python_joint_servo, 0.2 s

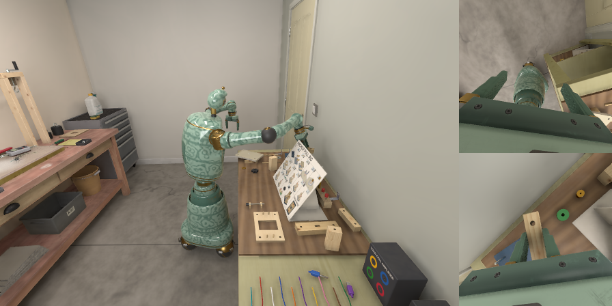R joints 117 37 -97 72 -136 104 48, 687 -323 173, 34 -25 -91, -71 -69 -8, 29. L joints 89 83 -52 138 -124 136 -133, 337 332 162, -1 0 -100, 64 -77 -1, 110. Torso joints 221. Base. Camera -129 -1492 765, 21 89 -41, 97 -25 -5
right.servo_j([2.039, 0.654, -1.695, 1.253, -2.373, 1.808, 0.844])
right.gripper.move(0.029)
left.servo_j([1.557, 1.441, -0.916, 2.413, -2.160, 2.377, -2.329])
left.gripper.move(0.110)
torso.move(0.221)
base.move(0.000, 0.000, 0.000)

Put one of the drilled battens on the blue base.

right.servo_j([1.985, 0.668, -1.697, 1.377, -2.376, 1.713, 0.766])
right.gripper.move(0.000)
left.servo_j([1.557, 1.440, -0.916, 2.414, -2.160, 2.378, -2.327])
